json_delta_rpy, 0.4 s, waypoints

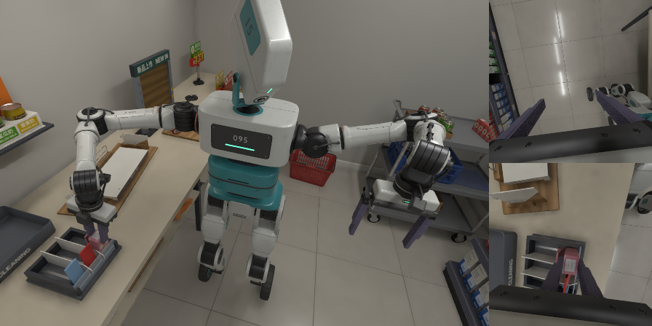R 443 -386 113, -1 -17 -99, 0 99 -17, 35. L 326 441 307, 0 0 -100, 0 -100 0, 128. Base. Camera 845 166 851, -78 -16 -60, -26 96 7

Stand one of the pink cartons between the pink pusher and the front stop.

{"right": {"position": {"x": -0.7, "y": -4.3, "z": -19.3}, "rotation": {"roll": 8.0, "pitch": -0.2, "yaw": -0.1}, "grip": 0.26}, "left": {"position": {"x": 0.2, "y": -0.1, "z": 0.1}}, "base": {"forward": -0.2, "left": 0.0, "turn_left": 0.0}}
